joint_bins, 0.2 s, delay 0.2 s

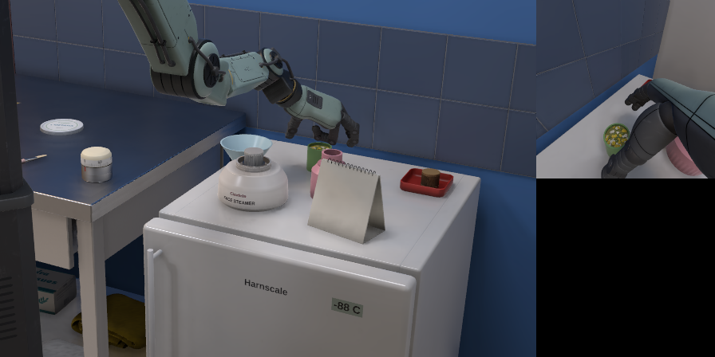R joints -39 31 52 -37 -48 101, 707 410 89, 30 45 -84, 83 -56 0, 115, tips 19 -13 147, 30 125 149, 8 125 150, -13 49 80. Torso joints 816. Base. Camera -297 -1174 731, 45 81 -37, 88 -47 3

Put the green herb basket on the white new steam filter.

128 133 111 120 137 139 203 128 133 128 128 123 128 128 122 128 128 128 128 128 128 128 128
